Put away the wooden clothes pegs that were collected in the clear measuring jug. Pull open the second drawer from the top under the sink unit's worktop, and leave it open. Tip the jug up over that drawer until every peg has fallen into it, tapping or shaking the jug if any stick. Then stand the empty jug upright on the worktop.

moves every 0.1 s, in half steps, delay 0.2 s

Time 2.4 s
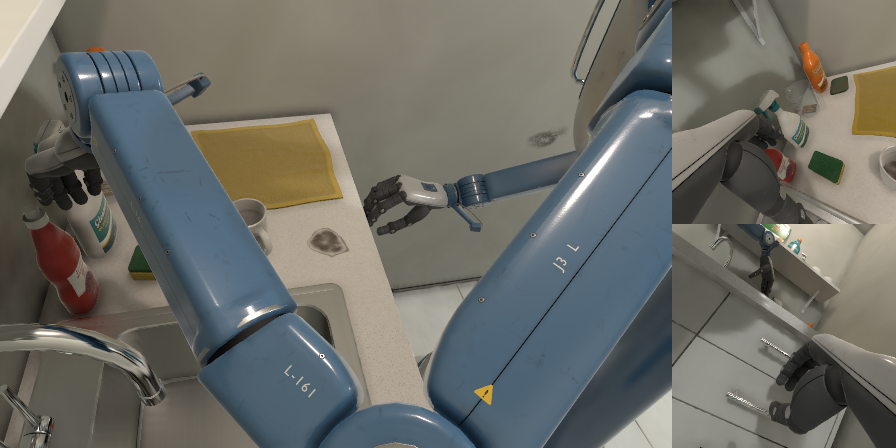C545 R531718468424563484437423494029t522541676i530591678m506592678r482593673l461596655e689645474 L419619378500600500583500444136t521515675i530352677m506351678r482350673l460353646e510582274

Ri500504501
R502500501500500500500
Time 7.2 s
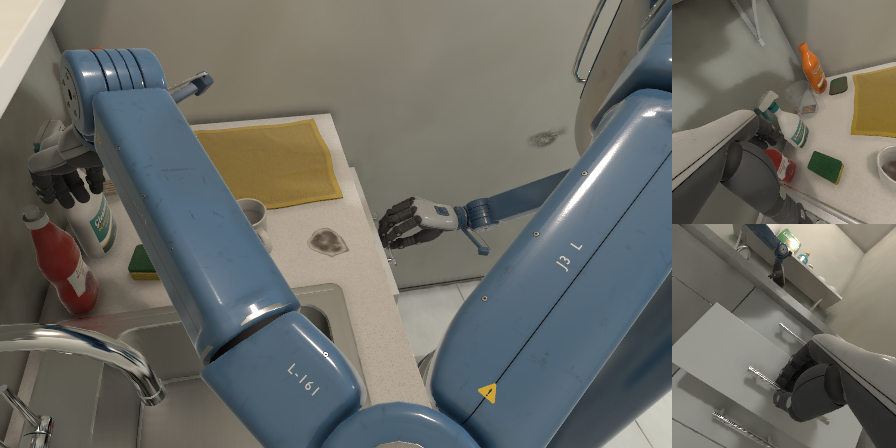C545 R544735469422561486441420488005t522558675i530585679m506585679r482586673l461581655e686647468 L420619378500600500583500444136t521515675i530352677m506351678r482350673l460353646e511582274

R608498524 L507494502
R608498524
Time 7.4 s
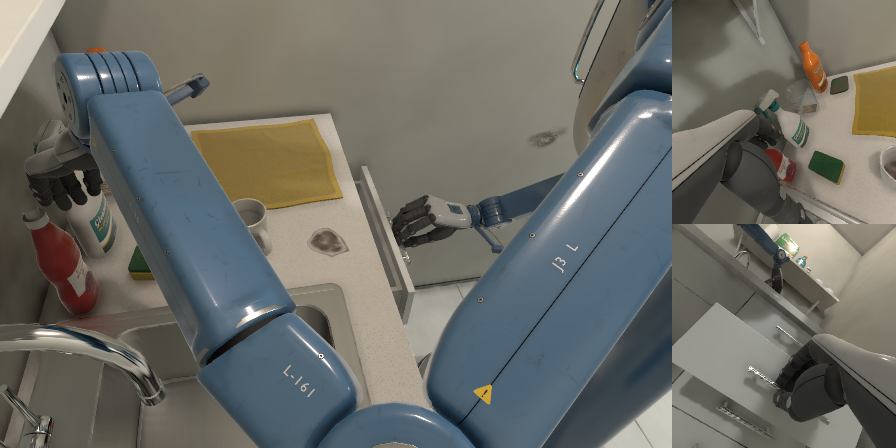C545 R554735471422561486441420488005t522558675i530585679m506585679r482586673l461581655e693645469 L419619378500600500583500444136t521515675i530352677m506351678r482350673l460353646e510582275

R608498524e559474501
R606498524
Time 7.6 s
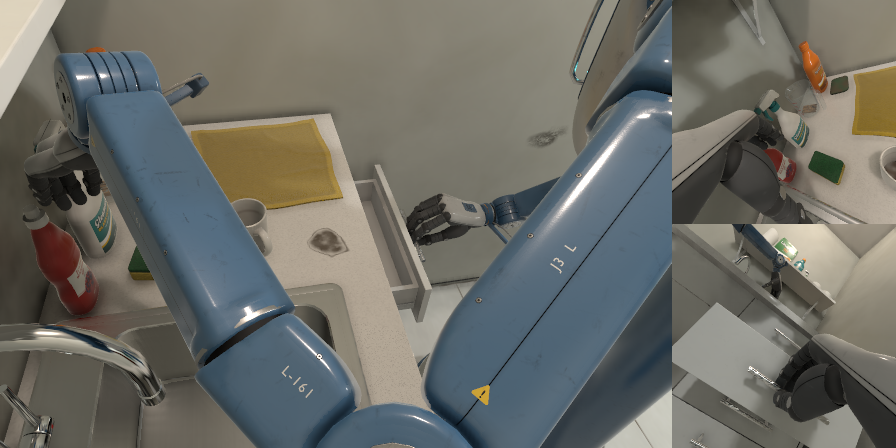C545 R564735473422561486441420488005t522558676i530585679m506585679r482586673l461581655e700642469 L419619378500600500583500444136t521515675i530352677m506351678r482350673l460353646e510582275

R605498522
R601498522
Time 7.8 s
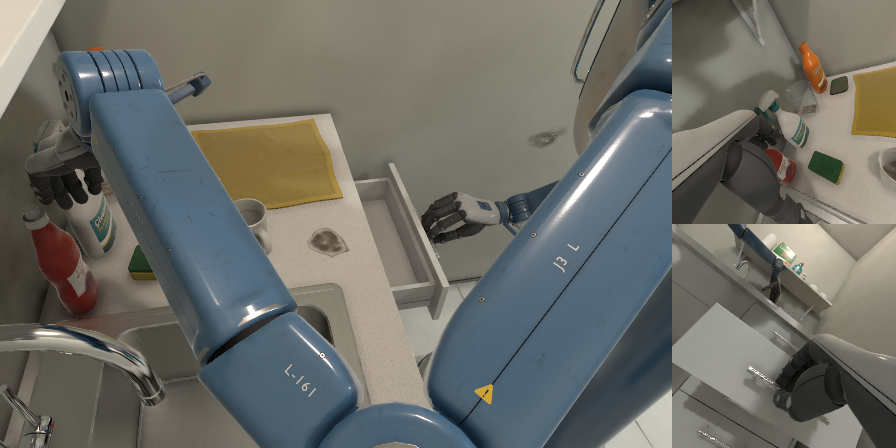C545 R575735475422560486441420488005t522558675i530585679m506585679r482586673l461581655e706639469 L420619378500600500583500444136t521515675i530352677m506351678r482350673l460353646e510582274

R592498522
R574498517
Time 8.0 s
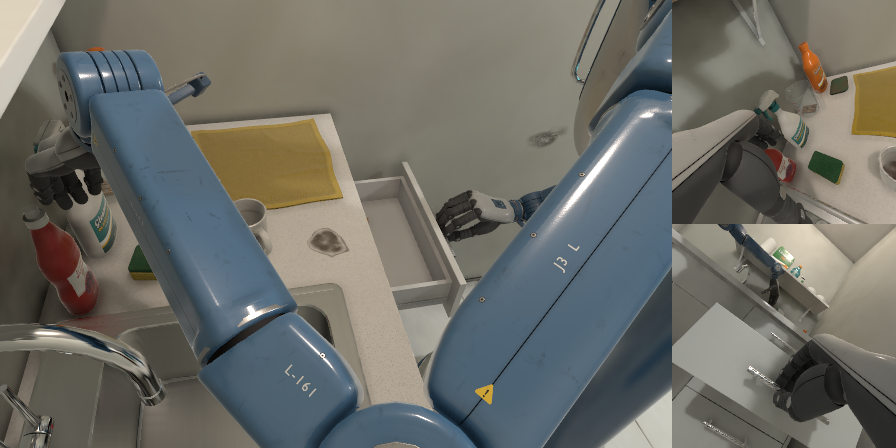C545 R586735477422560486441420488005t522558676i530585679m506585679r482586673l461581655e712636470 L420619378500600500583500444136t521515675i530352677m506351678r482350673l460353646e510582275

R552498513
R528498508
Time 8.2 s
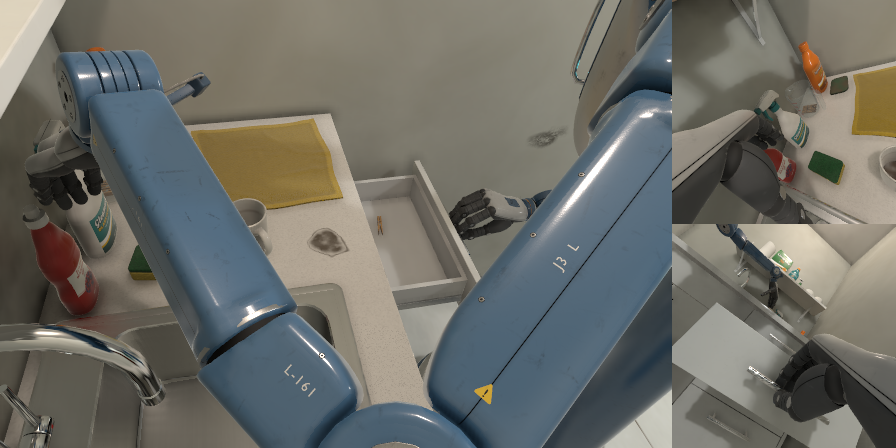C545 R595735479422560486441420488005t522558676i530585679m506585679r482586673l461581655e717634470 L420619378500600500583500444136t521515675i530352677m506351678r482350673l460353646e510582275

hold
hold
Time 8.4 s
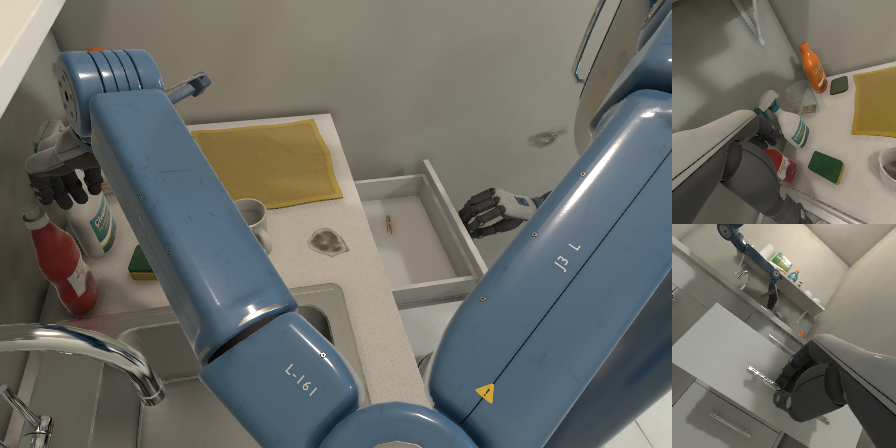C545 R601735480421560486441420488005t522558676i530585679m506585679r482585673l461581655e719632471 L420619378500600500583500444136t521515675i530352677m506351678r482350673l460353646e510582275

hold
Rt501519493i500488496m500493497r501497499 L505496511503494503500t500499500i500501500m500502500r500502500l500501501
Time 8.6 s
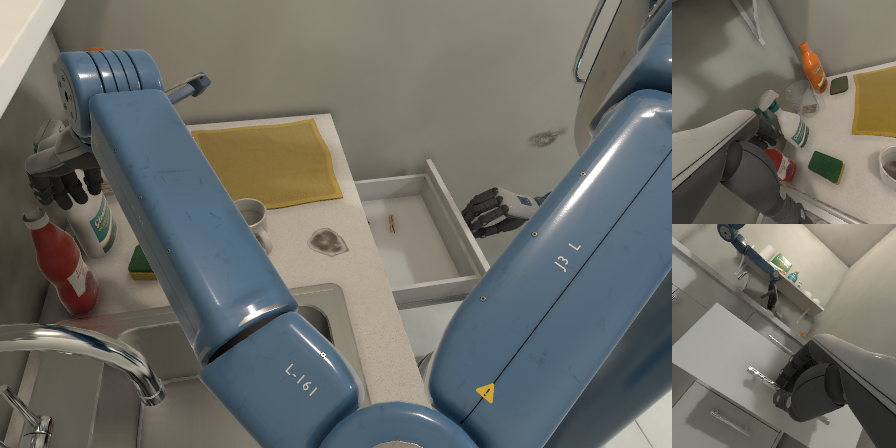C545 R602735480421560486441420488005t522558676i530584679m506585679r482585673l461581655e720632471 L420619378500600500583500444136t521515675i530352677m506351678r482350673l460353646e510582275

Rt500506498i500496499m500498499r500499500 L509494522508486506500t500496501i500505501m500505500r500505500l500503502
Rt500499500i499500500m500501500r500501500 L512494534512478507500t500495501m500505500r500505500
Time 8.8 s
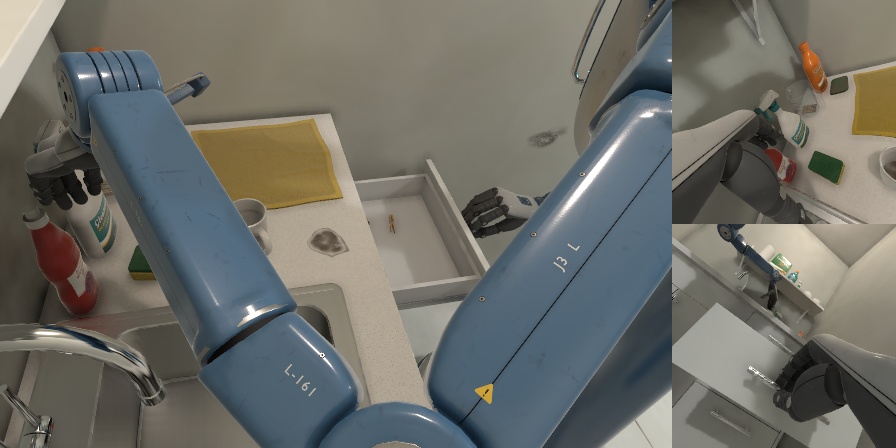C545 R602735480422560486441420488005t522558676i530585679m506585679r482585673l461581655e720632471 L419619378500600501583501445136t521515675i530352677m506351678r482350673l460353646e510582275

Ri499501500l500501500 L515492542515474508500t500494502i500503501m500501500l500503501
Rm500501500r500501500l500502500 L515492548516470510500t500498500i500501500m500501500
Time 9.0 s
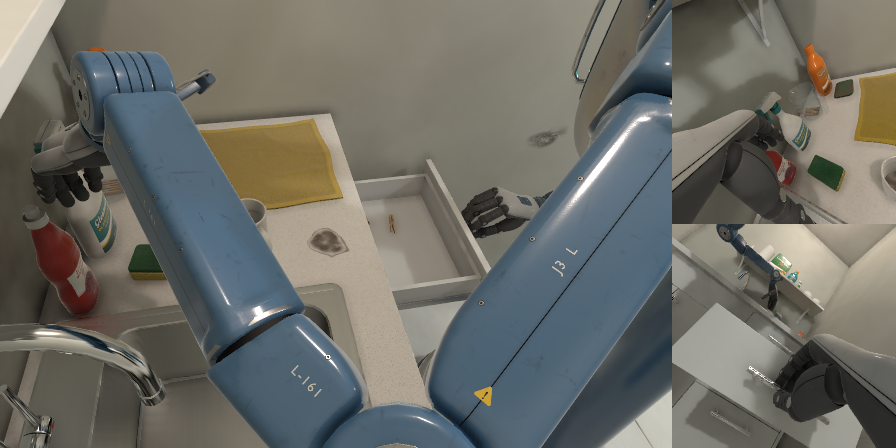C545 R602735480422560486441420488007t522557676i530585679m506586679r482586673l461581655e720632471 L420618381497600504587504450136t521513676i530355678m506354678r482354673l460355647e511584275

R503498503t500500499i500501500r500501500l500502500 L515494550518468511500m500501500r500501500
R512490505t500498500i500503500m500503500r500503500l500504500 L513496550519468513500
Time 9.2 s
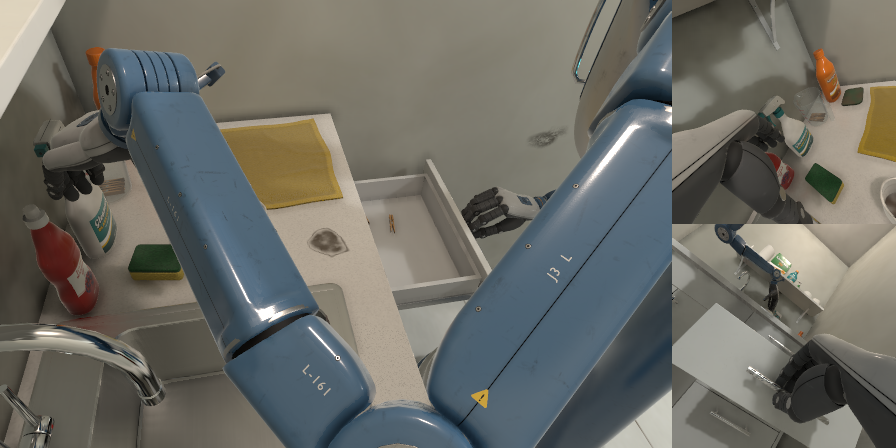C545 R602735480422560486441420489009t522556676i529586679m506587679r482587673l461581655e720632471 L421618386494599510591510460132t522510677i530357678m506355678r482355673l461359649e512588277

R525480505t499490500i500506499m500505499r500506500l500508500 L513498550518468511500t500501500
R542468506t499485501i500508499m500507499r500508500l500513500 L511500549518468511500
